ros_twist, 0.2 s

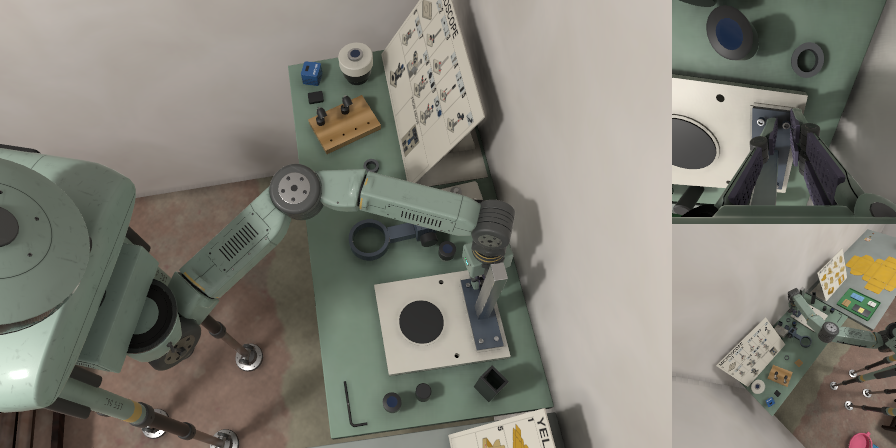R 805 273 49, 5 -8 -100, 89 46 1, 16. Base. Camera 708 -187 1295, -18 39 -90, 97 21 -10

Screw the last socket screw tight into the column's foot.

twist: {linear: {x: 0.000, y: 0.000, z: 0.000}, angular: {x: 0.00, y: 0.00, z: 0.03}}
gripper: {position: 0.007}
cmd_vel: {linear: {x: 0.000, y: 0.000}, angular: {z: 0.00}}
